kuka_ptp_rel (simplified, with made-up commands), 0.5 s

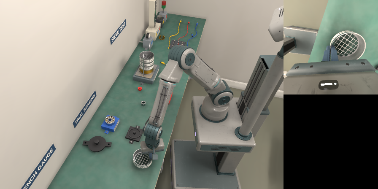R joints -13 37 33 114 -32 39 -37, 418 294 840, 0 0 -100, 97 24 0, 3. Torso joints 481. Base. Camera 430 909 1927, 4 -70 -71, -100 -5 -1

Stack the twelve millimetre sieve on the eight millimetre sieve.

PTP_REL {A1 15.41, A2 -13.23, A3 6.49, A4 5.92, A5 9.88, A6 5.05, A7 -12.03}
GRIP(0.1)
